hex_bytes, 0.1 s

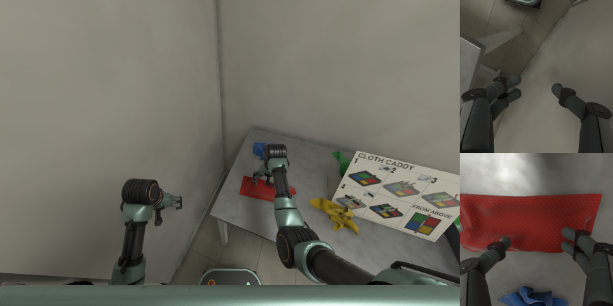R 179 687 398, 0 100 0, -97 0 22, 73, tips 0 -46 145, 12 44 147, -12 45 146. L -249 623 252, 0 98 21, -98 3 -17, 44, tips 0 31 145, 12 -30 147, -12 -30 146. Base. Head 0 49. Camera 1551, 0 75 66, 100 0 0

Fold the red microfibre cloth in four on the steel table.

80C7B982D80381282D6A3800800800800800800800800800800800800800800800A69800800800800800800800800800800800800800800
